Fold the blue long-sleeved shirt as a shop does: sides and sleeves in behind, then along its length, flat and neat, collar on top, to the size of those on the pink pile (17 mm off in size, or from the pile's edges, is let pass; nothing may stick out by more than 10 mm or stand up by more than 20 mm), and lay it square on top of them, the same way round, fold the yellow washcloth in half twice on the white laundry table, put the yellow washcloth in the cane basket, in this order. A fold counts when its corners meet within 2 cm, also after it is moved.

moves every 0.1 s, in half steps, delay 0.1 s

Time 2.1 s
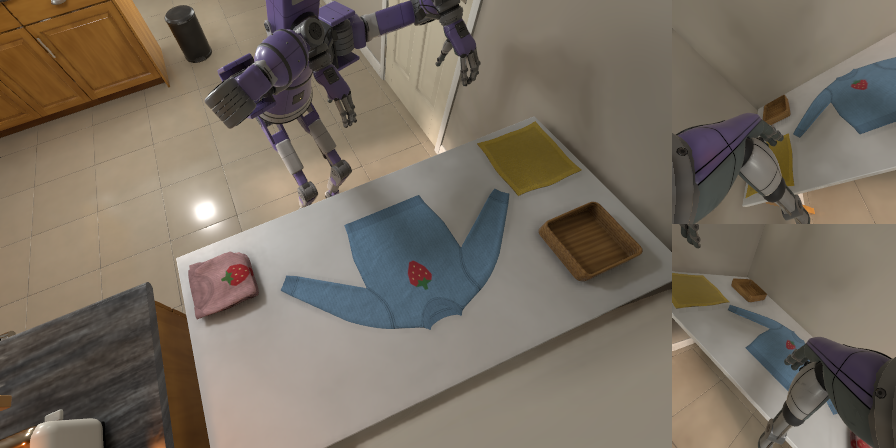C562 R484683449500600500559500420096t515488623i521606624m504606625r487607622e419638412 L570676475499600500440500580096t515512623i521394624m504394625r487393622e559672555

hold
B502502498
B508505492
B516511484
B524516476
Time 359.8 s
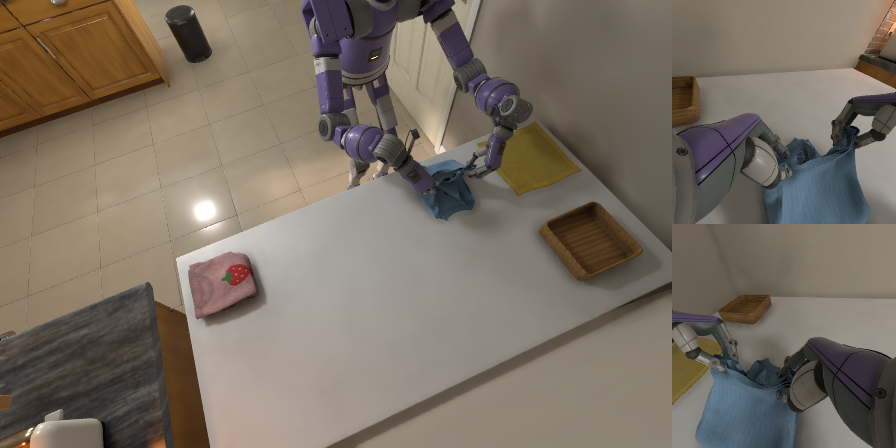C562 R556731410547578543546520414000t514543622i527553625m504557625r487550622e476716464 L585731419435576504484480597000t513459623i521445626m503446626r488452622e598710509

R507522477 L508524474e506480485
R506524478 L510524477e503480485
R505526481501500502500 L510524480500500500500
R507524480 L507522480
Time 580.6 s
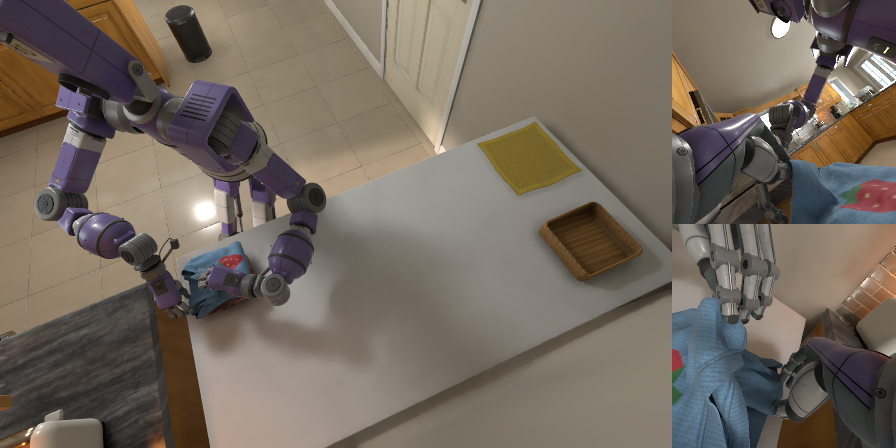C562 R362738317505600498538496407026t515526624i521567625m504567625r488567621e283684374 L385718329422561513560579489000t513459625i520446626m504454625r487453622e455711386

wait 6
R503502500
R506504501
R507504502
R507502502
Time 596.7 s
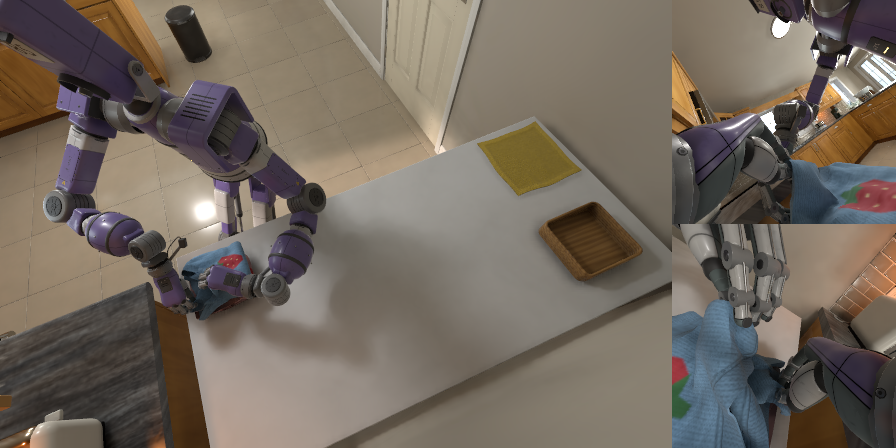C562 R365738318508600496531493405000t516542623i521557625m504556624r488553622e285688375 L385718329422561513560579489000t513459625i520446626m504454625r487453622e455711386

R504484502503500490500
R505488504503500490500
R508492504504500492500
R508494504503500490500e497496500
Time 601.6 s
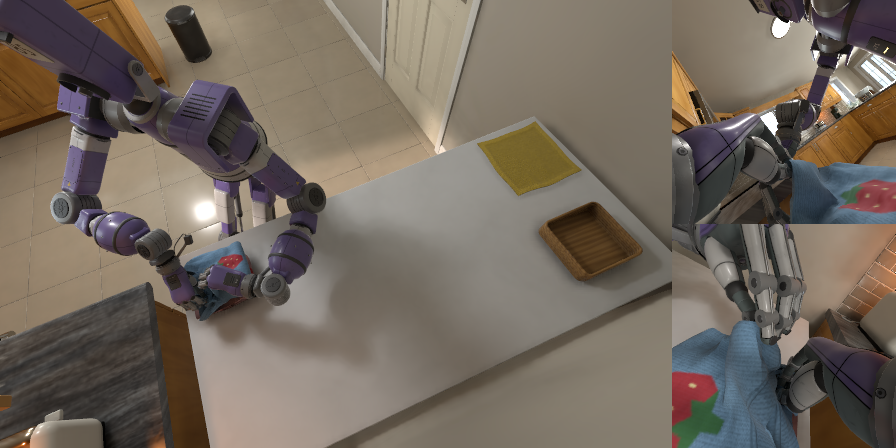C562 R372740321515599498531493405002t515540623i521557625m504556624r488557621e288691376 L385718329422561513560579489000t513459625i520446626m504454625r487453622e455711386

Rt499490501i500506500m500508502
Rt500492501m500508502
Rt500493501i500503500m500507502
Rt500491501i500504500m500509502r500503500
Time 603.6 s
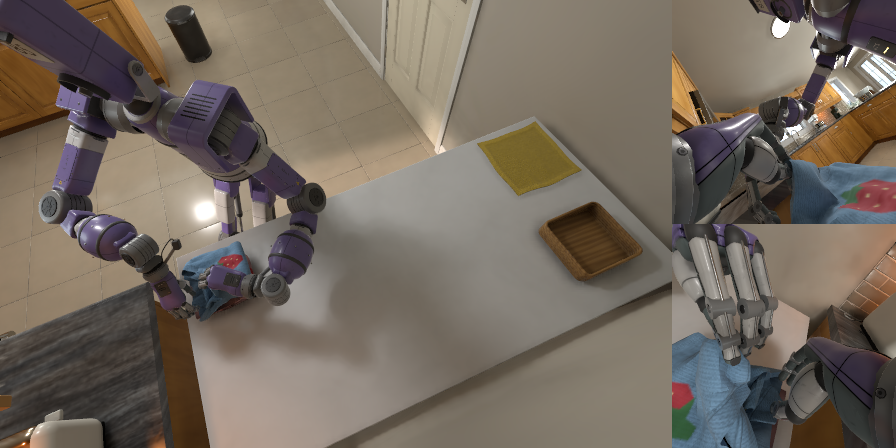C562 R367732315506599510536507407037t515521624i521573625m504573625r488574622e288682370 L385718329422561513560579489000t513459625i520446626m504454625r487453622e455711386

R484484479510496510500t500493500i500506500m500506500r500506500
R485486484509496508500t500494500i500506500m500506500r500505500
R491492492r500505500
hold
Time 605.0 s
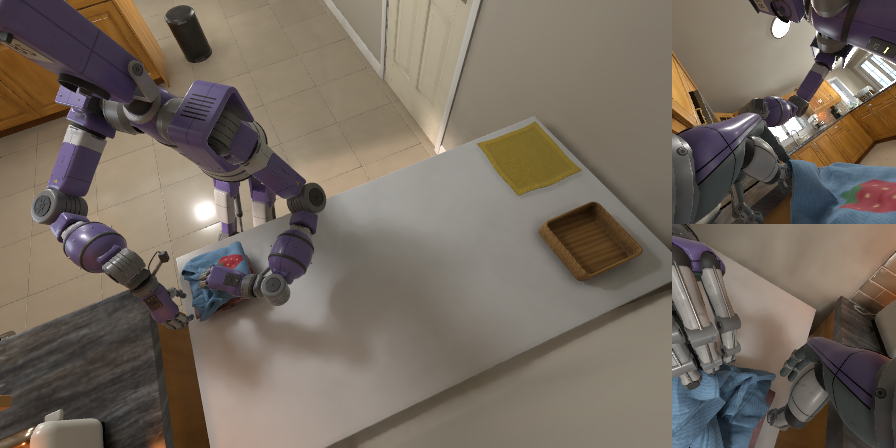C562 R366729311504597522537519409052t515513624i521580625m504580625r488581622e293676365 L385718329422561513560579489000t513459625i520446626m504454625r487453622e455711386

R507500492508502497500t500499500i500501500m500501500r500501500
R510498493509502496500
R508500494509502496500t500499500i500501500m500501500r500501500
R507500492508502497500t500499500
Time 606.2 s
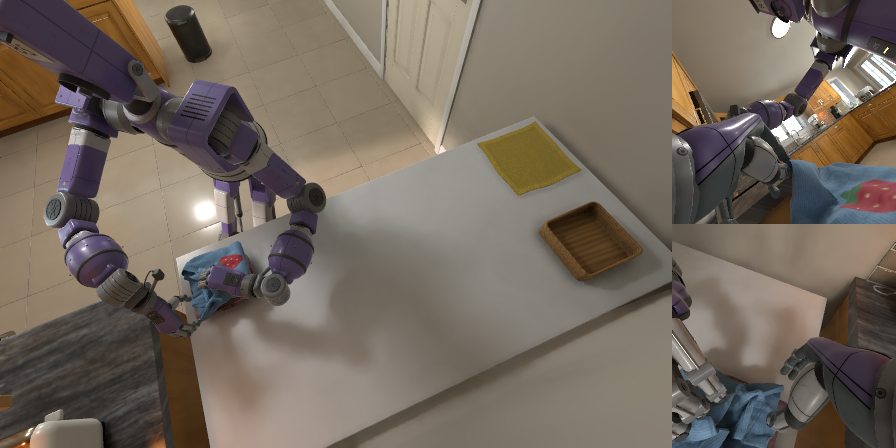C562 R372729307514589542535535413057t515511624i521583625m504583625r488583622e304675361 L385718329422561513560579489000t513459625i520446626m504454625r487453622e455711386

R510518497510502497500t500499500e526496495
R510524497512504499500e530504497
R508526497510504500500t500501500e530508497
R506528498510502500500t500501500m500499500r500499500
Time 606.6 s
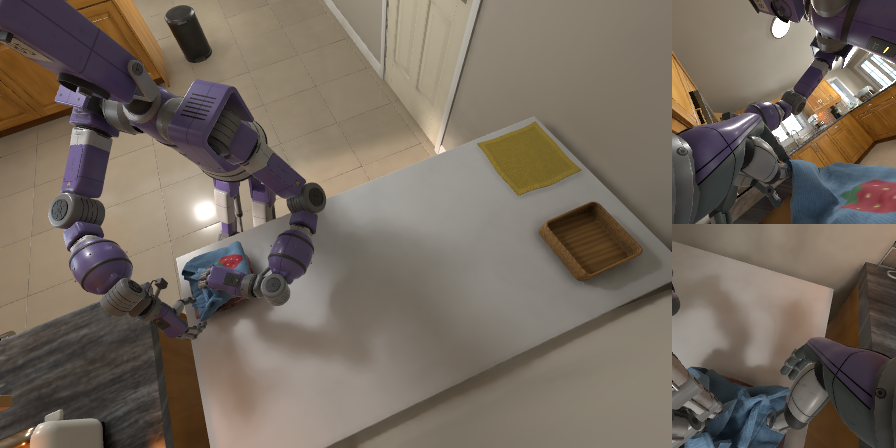C562 R375734307517585549534542416058t515510624i521583625m504583625r487584622e311675360 L385718329422561513560579489000t513459625i520446626m504454625r487453622e455711386

R504526499510502500500t500503500i500497500m500497500r500497500
R502528499511502502500t500504500i500498500m500499500
R500526500511500502500t501508500i500495500m500498500r500494500
R497516510506500501500t500504500i500496500m500496500r500496500
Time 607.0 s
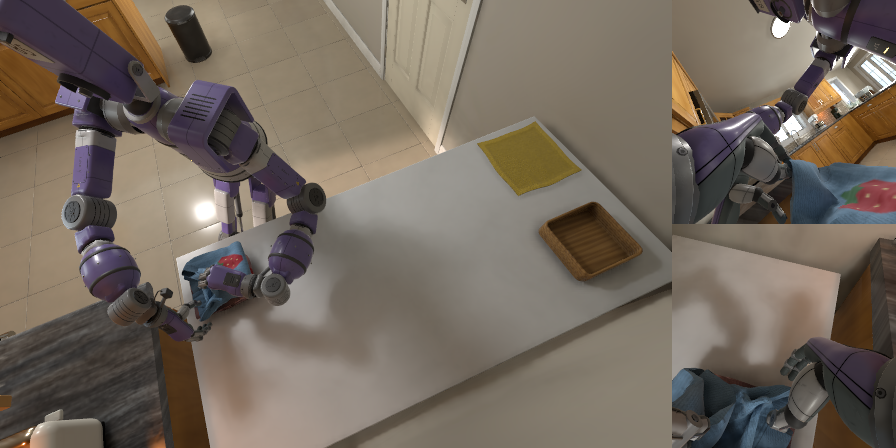C562 R375740307517581556533549419053t515513624i521581625m504582625r488581622e319676360 L385718329422561513560579489000t513459625i520446626m504454625r487453622e455711386

R492508519t500504500i500493500m500490500r500495500
R491498517494500499500t500503500m500490500r500495500
R495490514490500497500t500503500i500495500m500495500r500495500
R497486510489500498500t500504500i500495500m500496500r500495500
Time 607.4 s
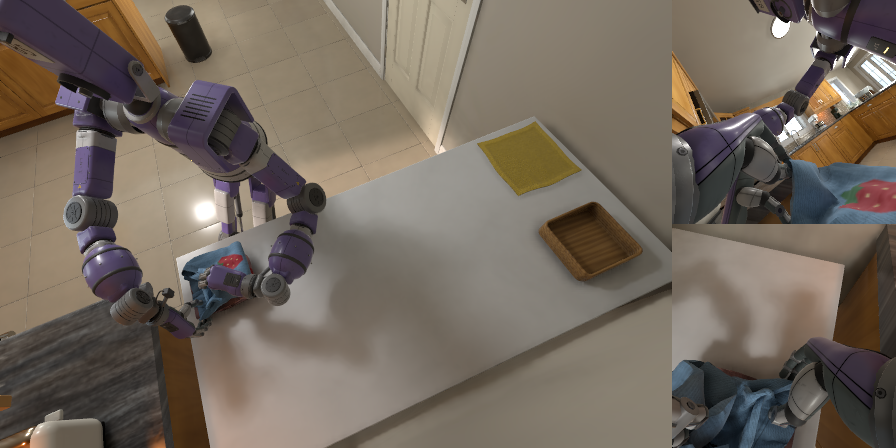C562 R374740310517581555533548419040t515519624i521574625m504572625r488575622e311678362 L385718329422561513560579489000t513459625i520446626m504454625r487453622e455711386

R496486508489498498500t500504500i500495500m500497500r500495500
R496488508489498498500t500504500i500496500
R499490508492498499500t500504500m500498500
R499492508491498502500i500498500r500494500
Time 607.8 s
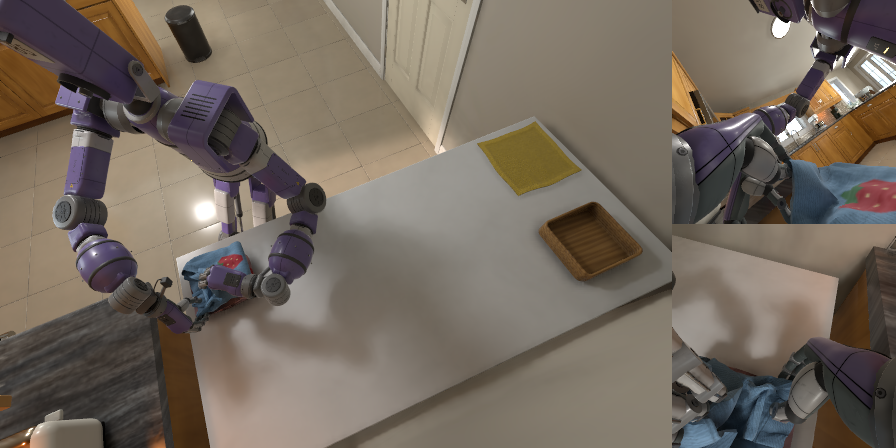C562 R373738312518586548535540415031t515523624i521569625m504569625r488569622e304678363 L385718329422561513560579489000t513459625i520446626m504454625r487453622e455711386

R499492508491498502500t500507498i500495499m500497499r500494500
R499492508490498500500t499500500i500499500m500499500r500499500
R498494507490498500500t500504500i500498500m500499500r500497500e480494503
R499496508491498502500t500499501i500502501r500503500
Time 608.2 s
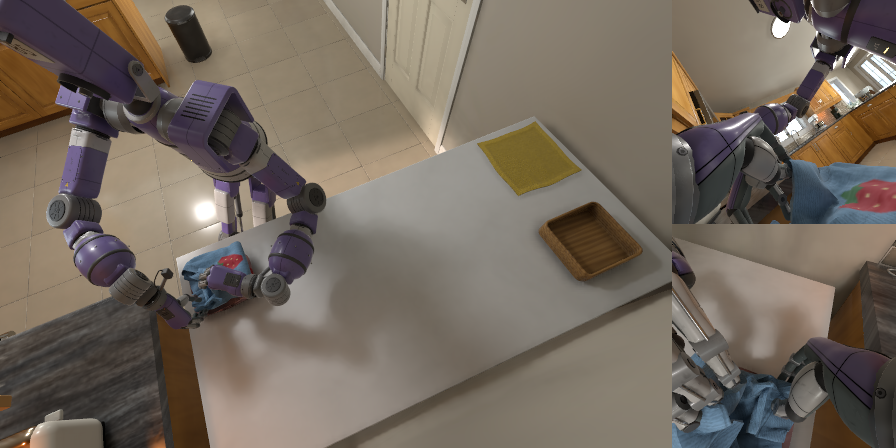C562 R373736313516589542535534413025t515527624i521566625m504567625r488565622e300678364 L385718329422561513560579489000t513459625i520446626m504454625r487453622e455711386

R497498510491498502500i500501500
R498500511491498502500
R498500511492498503500
R498500511494498502500
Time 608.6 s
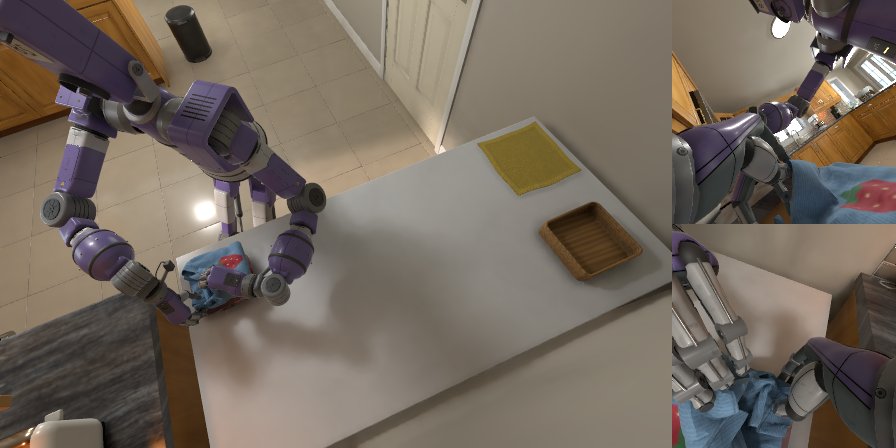C562 R373736315514592535536529411025t515527624i521567625m504567625r488567622e296678365 L385718329422561513560579489000t513459625i520446626m504454625r487453622e455711386

R497500512494498502500
R497500512494498502500
R496500511494500502500
hold
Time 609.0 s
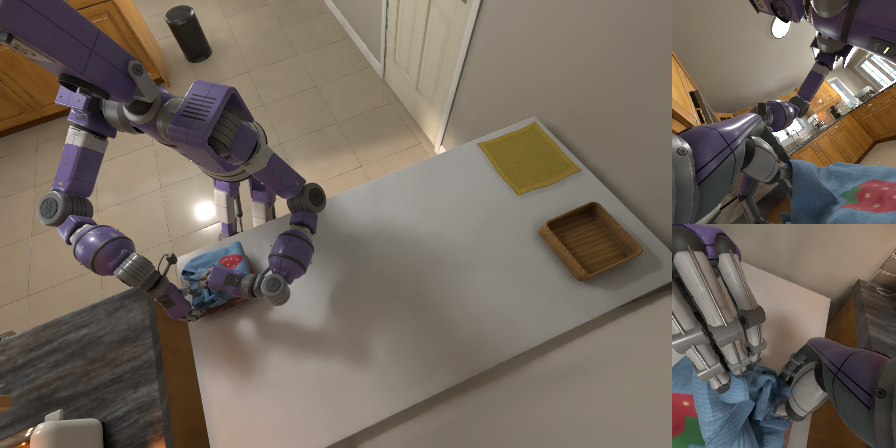C562 R372736318512594531537525410025t515527624i521567625m504567625r488567622e293678366 L385718329422561513560579489000t513459625i520446626m504454625r487453622e455711386

hold
hold
R501500502
hold
R501498502498500501500t500503500i500499500r500496500
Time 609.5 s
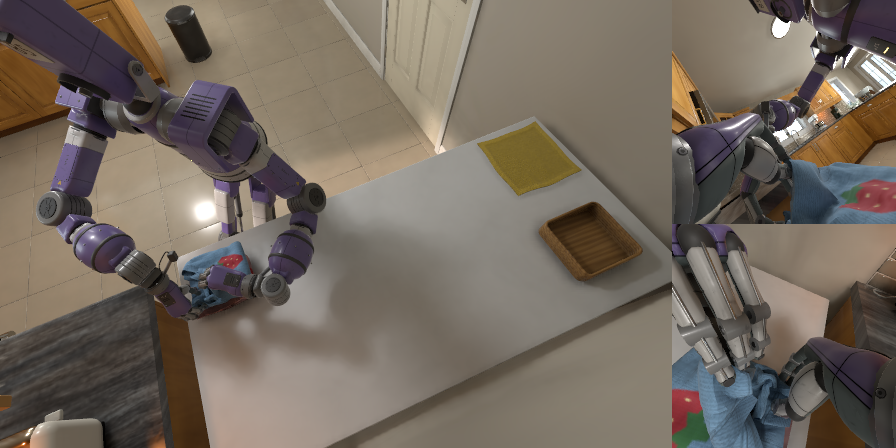C562 R372736318512594531536525410025t515527624i521567625m504567625r488567622e293678366 L385718329422561513560579489000t513459625i520446626m504454625r487453622e455711386

R501496502498498504500t500507499i500497500m500499500r500495500
R501494504496498505500t500501500i499500500m500501500r500497500
R501494504495498504500t500504499i500497500m500498500r500497500
R499496506495498504500t500499500i500498500r500501500
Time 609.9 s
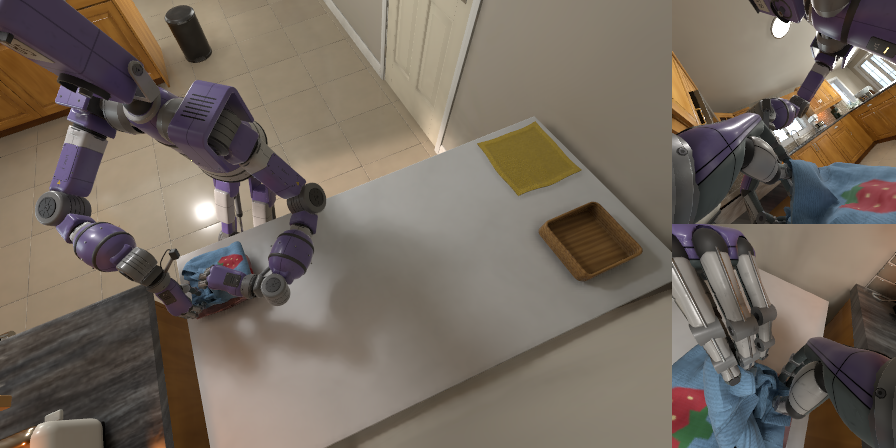C562 R372735319509595528537523410021t515531624i521566625m504567625r488563622e293677365 L385718329422561513560579489000t513459625i520446626m504454625r487453622e455711386

R500498507495500504500t500501500i500499500m500499500r500498500
R499500508495500504500t500505499i500497499m500499500r500498500
R497500510495498504500t500498500i500499500r500499500
R498502507492498503500t500502500i500497500r500498500
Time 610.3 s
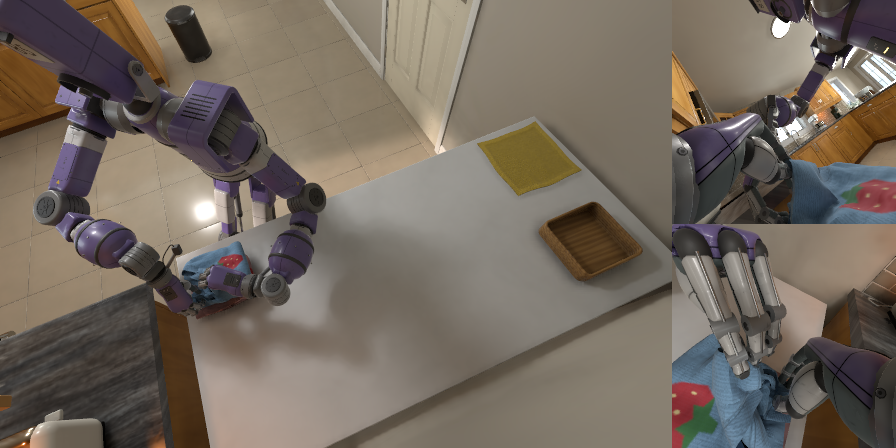C562 R372735320506597525537521409016t515534623i521563625m504565625r488561622e292677366 L385718329422561513560579489000t513459625i520446626m504454625r487453622e455711386

R498504507492500503500t500506498i500495499m500498499r500498500
R499506506495500504500t501512497i500493498m500496499
R500508503495498504500t501511497i500494498r500498500
R501512502495498504500i500496499
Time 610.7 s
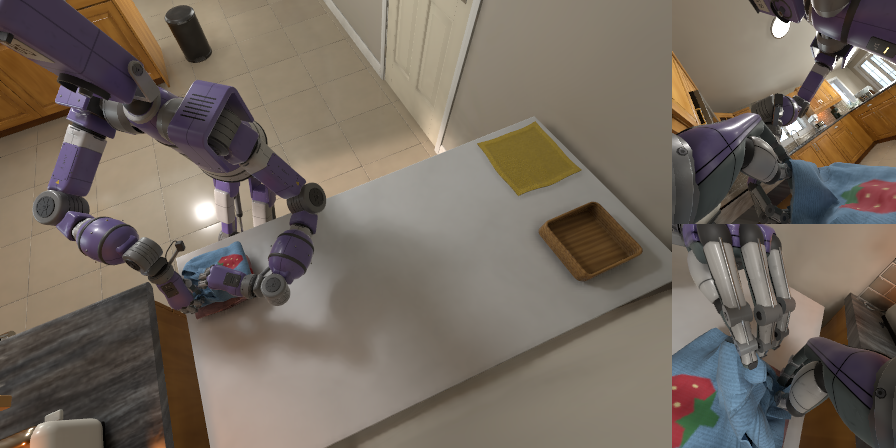C562 R371736321504598520537517409003t516541621i521558624m504561624r488559622e292677366 L385718329422561513560579489000t513459625i520446626m504454625r487453622e455711386

R501514502495500504500t500504499i500497499m500498500r500498500
R501510502t500504499i500496499m500498500
R500504500m500498500r500498500
Rt500503499
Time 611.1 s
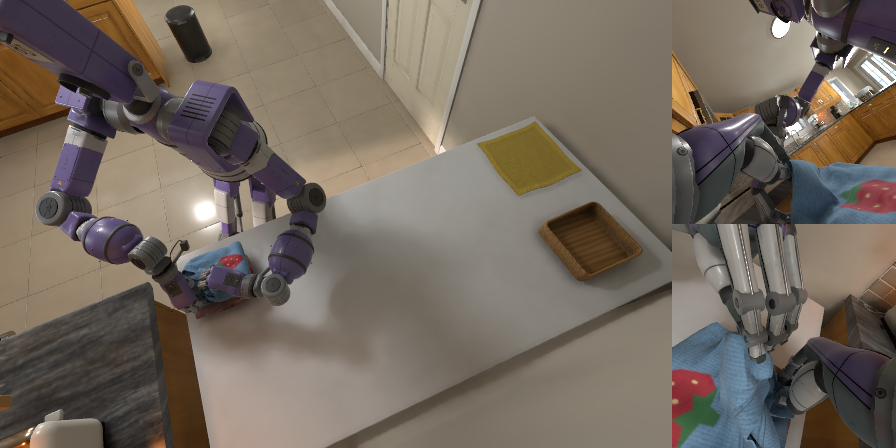C562 R371738321502598518537516408002t516541622i521557624m504559624r488556622e292678366 L385718329422561513560579489000t513459625i520446626m504454625r487453622e455711386

Rt500501500i500497500r500498500
Rt500499500i500499500
Rt499498501
Rt499497501r500499500
R500502500t499496502i500501501m500501501
R500504500
R501506502
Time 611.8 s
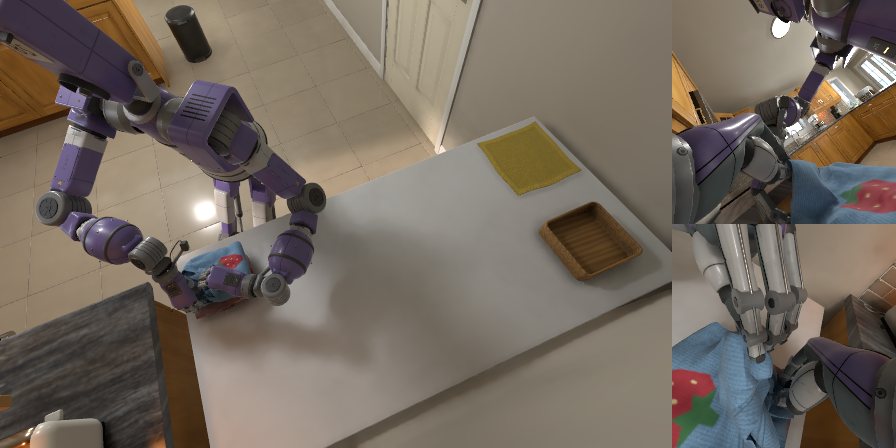C562 R371738321502598518537516408007t515537624i521557625m504560625r488555622e292679366 L385718329422561513560579489000t513459625i520446626m504454625r487453622e455711386

R500508503r500499500
R500510503m500500501
R500510503
Rr500499500
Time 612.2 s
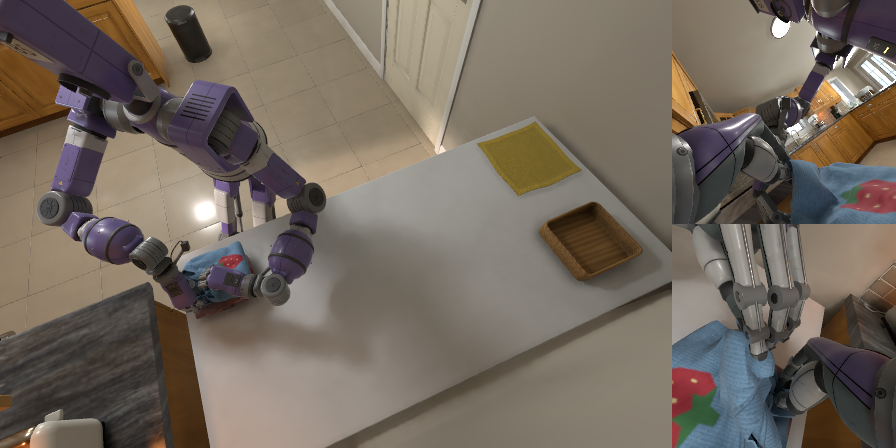C562 R371739321502598517537515408006t515536624i521557625m504558625r488554622e292679367 L385718329422561513560579489000t513459625i520446626m504454625r487453622e455711386

R500508503
hold
hold
hold
R500510503
hold
Rm500501501
hold
hold
hold
Ri500501501
hold
hold
Rr500499500
Rt500501500
hold
Rm500501501
hold
hold
Ri500501500
R498508504
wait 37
R500506503
R501504502i500501501r500501500
R501502502t500495500i500506501m500506501r500508500
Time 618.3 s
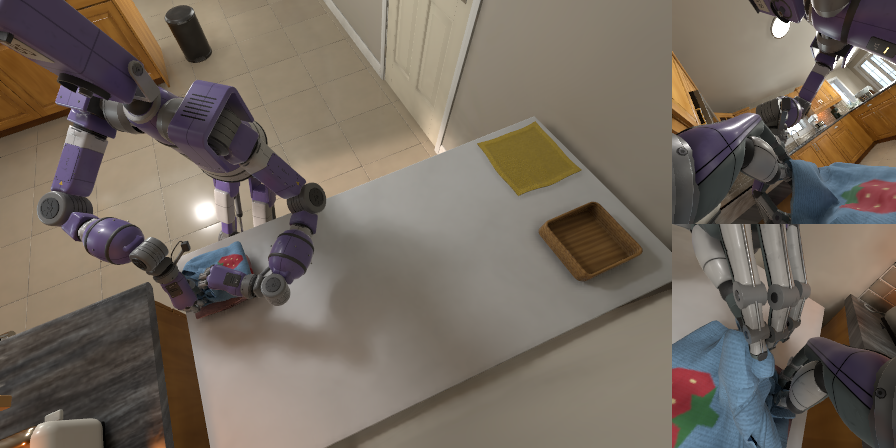C562 R371739321502598517537515408005t515537624i521556625m504557624r488552622e293679367 L385718329422561513560579489000t513459625i520446626m504454625r487453622e455711386

R500500500t500497500i500504501m500503501
R499498498t500492500i500510500m500509501r500508499
R499492496t500498500i500506500m500504501r500504500
R496486491499500498500t500493500i500511500m500510501r500508500
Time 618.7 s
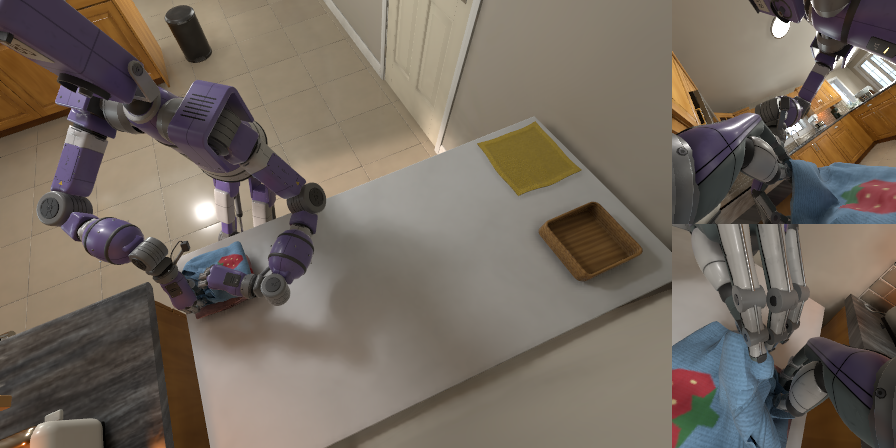C562 R371738321502598518537516408015t515531624i521561625m504562625r488561621e293679366 L385718329422561513560579489000t513459625i520446626m504454625r487453622e455711386

R490480487495498496500t500498500i500504500m500506500r500504500
R483478488494500495500t500493500i500506500m500507500r500508500
R482478489494500495500t500497500i500501500m500501500r500503500
R478480491493500498500t500495500i500503500m500503500r500505500
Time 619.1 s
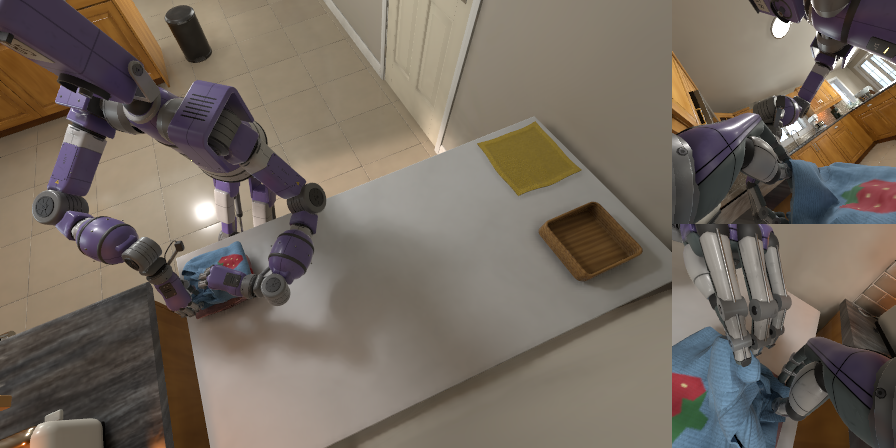C562 R368733318505599514538511408029t515526624i521569625m504570625r488569621e289677367 L385718329422561513560579489000t513459625i520446626m504454625r487453622e455711386

R476480491492500499500m500501500
R473480491490500500500t500497500i500502500m500502500r500503500
R473482491490500500500
R476488491492500499500
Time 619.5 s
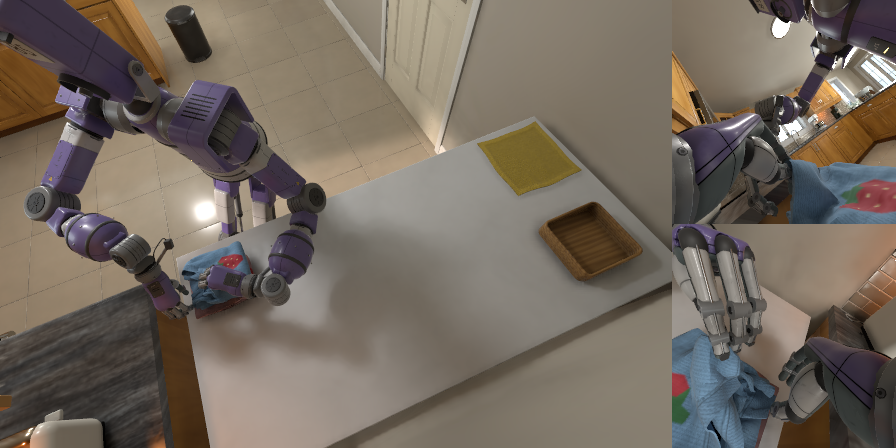C562 R363730316505600508538505408034t514523624i521571625m504571625r488572621e283675369 L385718329422561513560579489000t513459625i520446626m504454625r487453622e455711386

R476490491492500499500
R486494495
hold
hold
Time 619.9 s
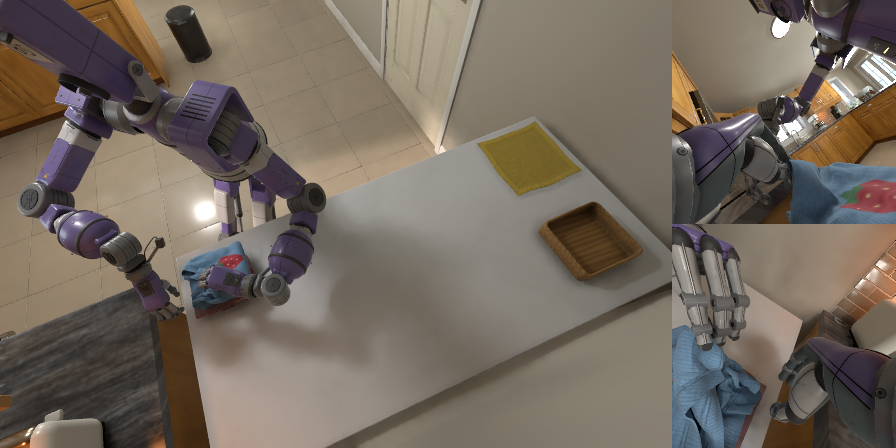C562 R359728314506600503538500407034t514522624i521571625m504572625r488572621e280675371 L385718329422561513560579489000t513459625i520446626m504454625r487453622e455711386

hold
hold
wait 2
R494494505496498498500
R486488511490496497500 L499500498
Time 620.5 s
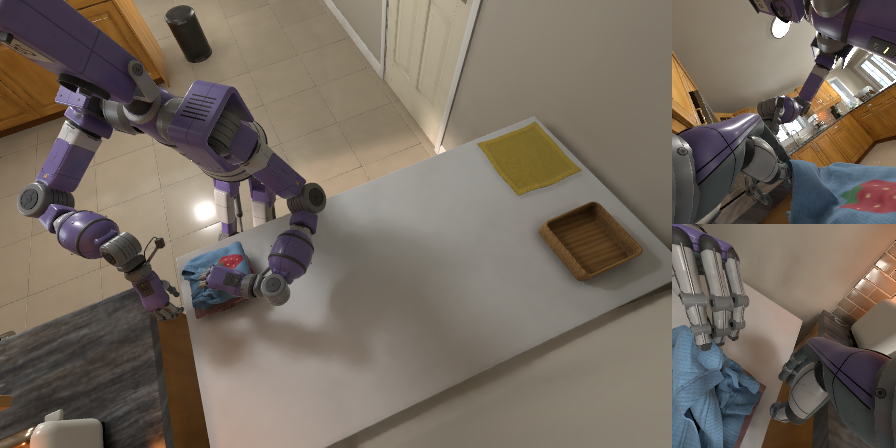C562 R359727315507600501539498408035t514522624i521571625m504572625r488572621e279675372 L385718328422561513560579489000t513459625i520446626m504454625r487453622e455711386

R482488513489496498500e471494517 L498500497
R482488513489496496500 L496500495
R484486512489496496500 L496500495500500497500
R482486513488496497500 L495500494
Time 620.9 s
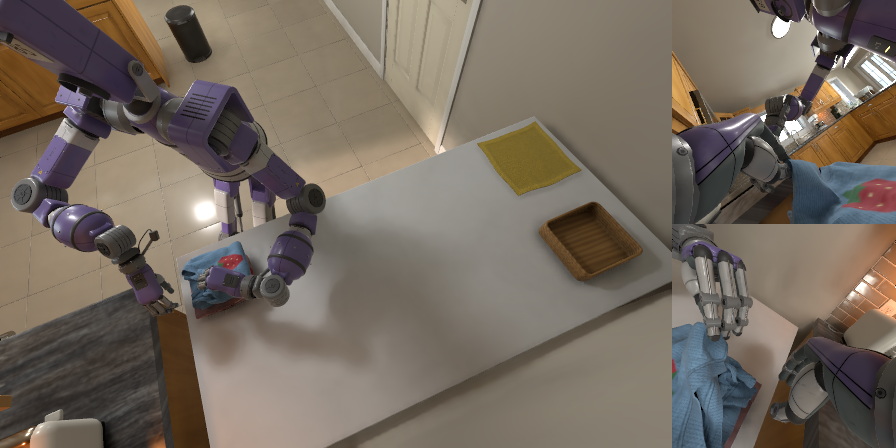C562 R355724317509599492541489410035t514522624i521571625m504572625r488572621e273675376 L384718327423562514561578489000t513459625i520446626m504454625r487453622e454711385

R482488513488496497500 L494500492
R484490515488496497500 L493502490
R482490516486496495500 L492504489501500502500
R482492516488496494500 L490504487
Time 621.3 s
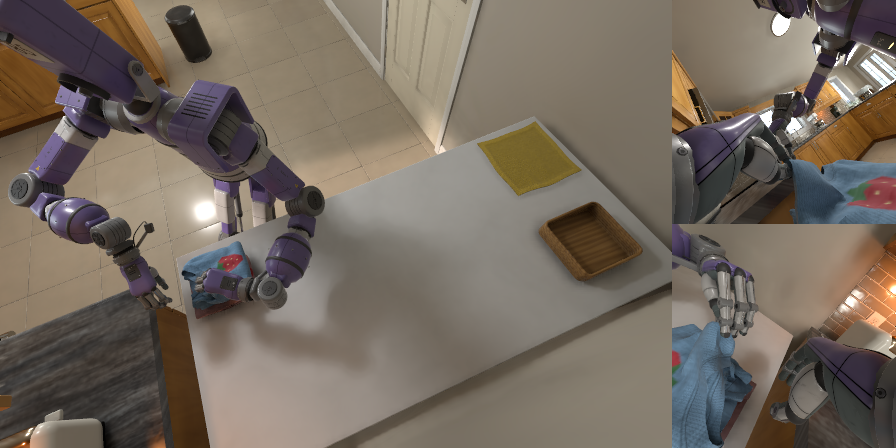C562 R352722320512598484543480412035t514522624i521571625m504572625r488572621e267676382 L383718326423562514561579490000t513459625i520446626m504454625r487453622e453711383

R484492515488496494500 L488506484
R484492515489496496500 L487508482500502500500
R484492515488496494500 L485508481500502503500
R482492516488496494500 L485510481
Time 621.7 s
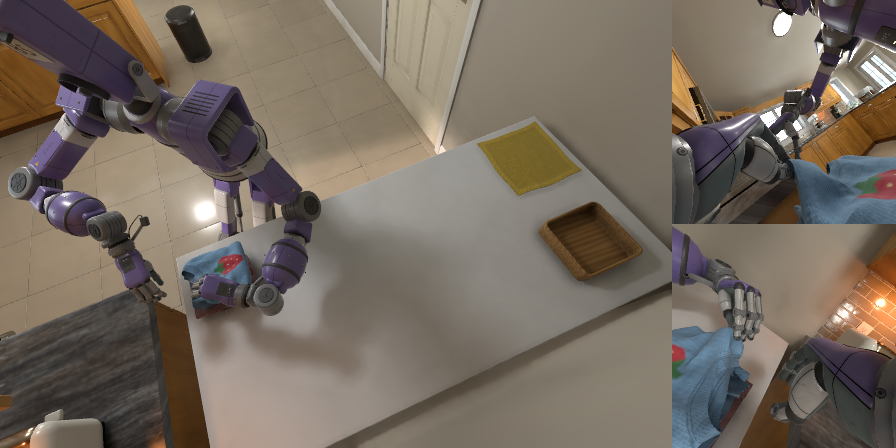C562 R348720323517595475545470416035t514522624i521571625m504572625r488572621e261678390 L380720322422561515560579489000t513459625i520446626m504454625r487453622e450712378

R483494518486496495500 L487512480
R485494517486496495500 L487514480501502502500
R487494515488496494500e480502533 L485516481500502503500
R485496514488496494500 L485518481500502503500
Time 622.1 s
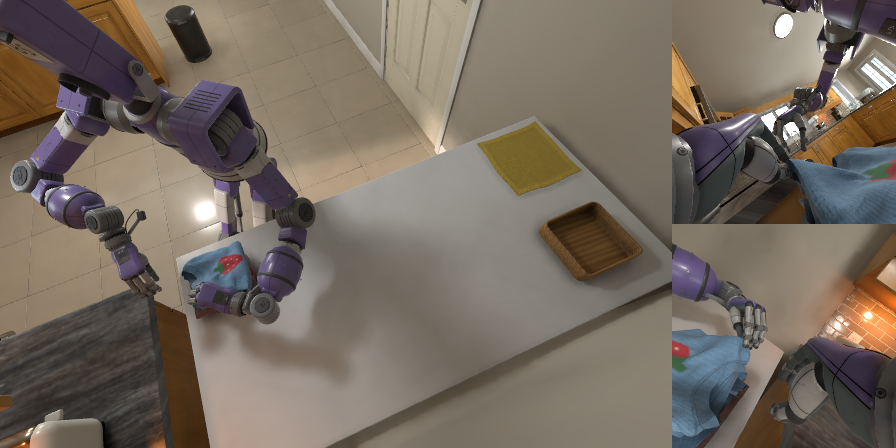C562 R345718326521592466546460421035t514522624i521571625m504572625r488572621e257679398 L377723317421559516558581489000t513459625i520446626m504454625r487453622e445713374

R487496512488496494500 L487520482
R488498514489496496500 L488520484500500503500
R490498513489496496500 L490520487
R491500512492498496500 L492518489500500500500
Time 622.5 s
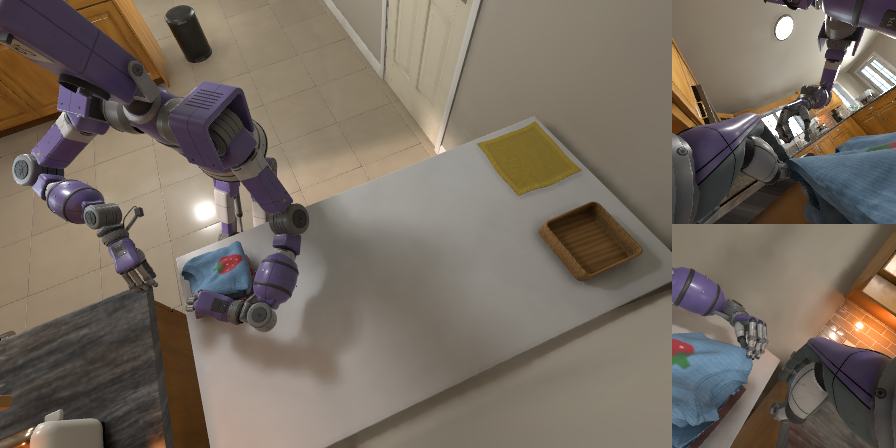C562 R342717329526587459547452426035t514522624i521571625m504572625r488572621e254681405 L374727314420558516557582488000t513459625i520446626m504454625r487453622e441714370

R492500509495498496500 L493516490500502500500
R493498508494498495500 L492518493
R493498508494498495500 L495516496
R494500509495498496500 L498514497
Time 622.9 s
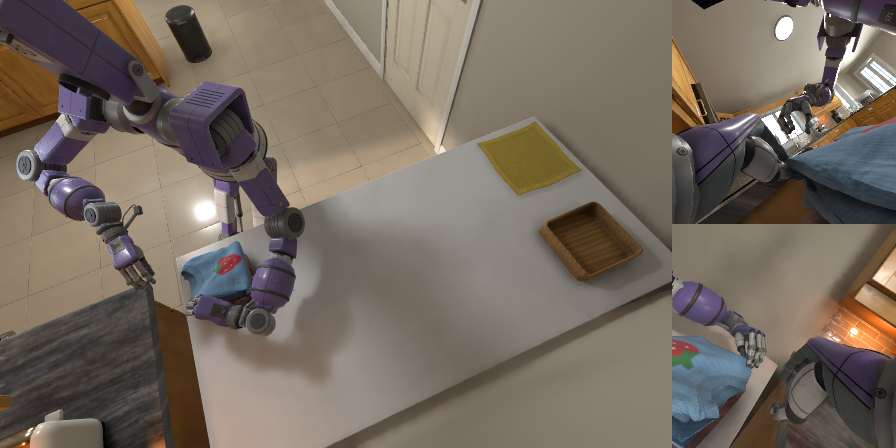C562 R341717331530584455546446430035t514522624i521571625m504572625r488572621e252683410 L373731312420558517556582488000t513459625i520446626m504454625r487453622e438714368

R495500506495498496500 L499512498
R494500505495498496500 L499512498
R496500505495498496500 L500510500
R498500504495498496500 L498508501
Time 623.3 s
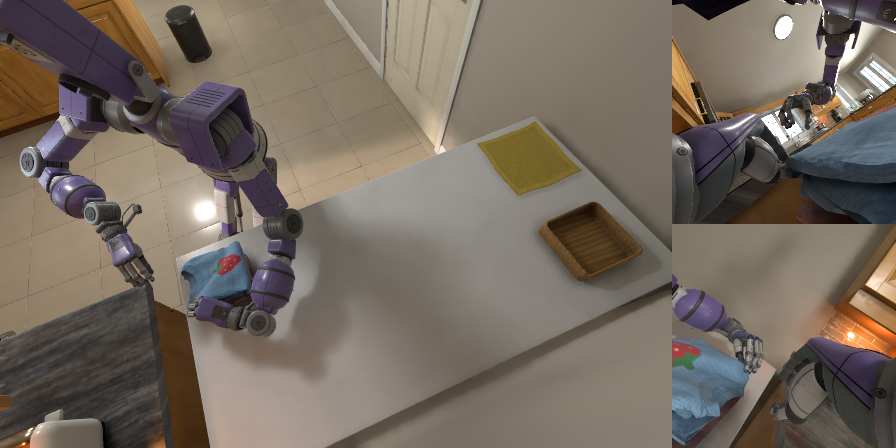C562 R340716332532582452546443432035t514522624i521571625m504572625r488572621e252684414 L373733312420558517556582488000t513459625i520446626m504454625r487453622e437714367

R498500504
R498500501 L500502500
hold
hold
hold
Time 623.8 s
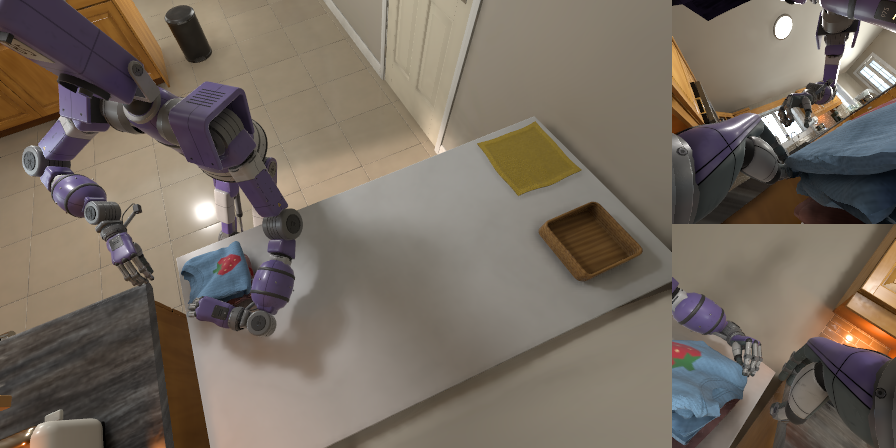C562 R340716332533581452546441433035t514522624i521571625m504572625r488572621e252685415 L373734312420558517556582488000t513459625i520446626m504454625r487453622e437714367

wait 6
L497496500t503483493i500512495m500503498r500499500
L497494500t503490496i500508497m500499499r500497500
L497494500t502502499i500498499m500488502r500490500
L496494501t501501500i500501499m500493501r500495500
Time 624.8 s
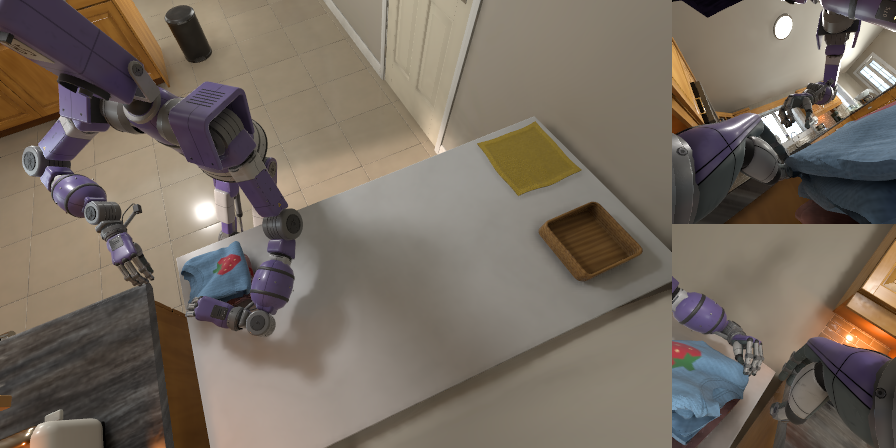C562 R340716332533581452546441433035t514522624i521571625m504572625r488572621e252685415 L372733312420558517556582488000t514460624i521445626m504449625r487447622e437714367

L496494501t502506500i500496499m500488501r500492500
L497496502t502504500i500498499m500495499r500497500
L498496501t501509500i500492499m500490500r500492500
L497496500t500503500i500497500m500498500r500497500
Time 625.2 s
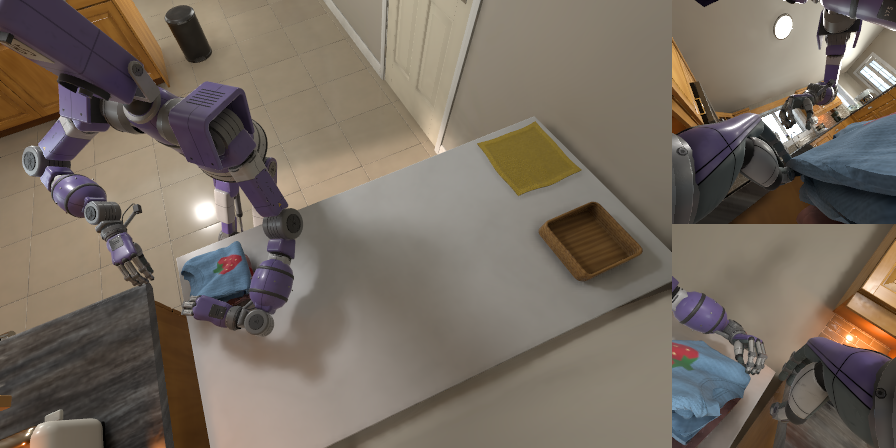C562 R340716332533581452546441433035t514522624i521571625m504572625r488572621e252685415 L371732313420558517556582488009t516465624i521442625m504441625r487442622e437714368

L496494501t499506500i500493500m500494500r500493500e507496500
L496494501t500503500i500497500m500498500r500496500
L497496500t500508500i500492500m500492500r500491500
L497496500t500503500i500498500m500498500r500497500
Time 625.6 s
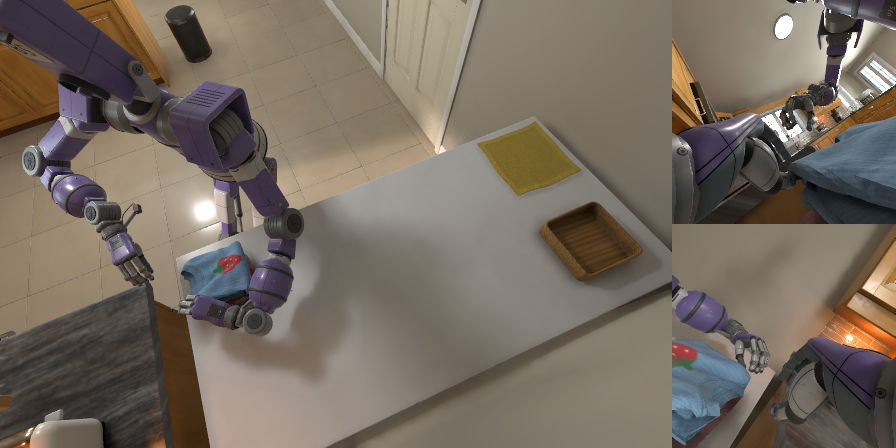C562 R340716332533581452546441433035t514522624i521571625m504572625r488572621e252684415 L371731313420558517556582488021t515471624i521435625m504435625r487435622e438714368

L497494502t500507500i500494500m500493500r500493500
L497496502t500506500i500494500m500494500r500494500
L500498497
L504500495
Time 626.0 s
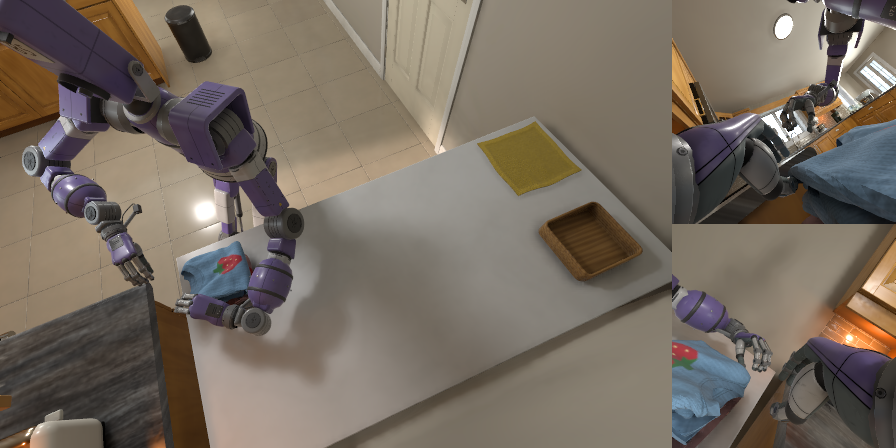C562 R340716332533581452546441433035t514522624i521571625m504572625r488572621e252684415 L370730312420558517556582488036t515479624i521427625m504427625r487427622e438714368

L505500494
L505500494
L507500492
L507500490
